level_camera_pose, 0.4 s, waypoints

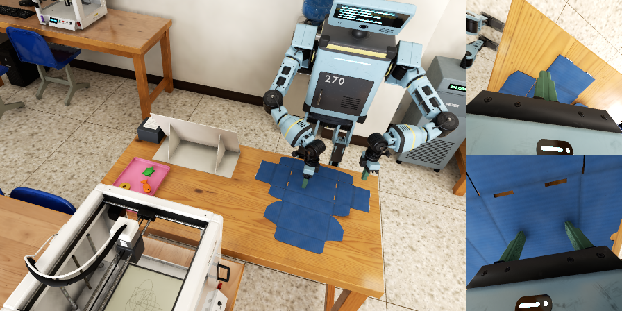R 428 1204 1110, -1 100 0, 29 0 96, 80. L 707 1161 1098, 1 99 -12, 2 -12 -99, 0. Base. Camera 1219, 4 69 72, 100 -6 0
R607801527499600500529500596080 L677790524501599488502488401000 B500500500

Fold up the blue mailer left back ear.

R607804528499600501528499596080 L668789503501599487502487401000
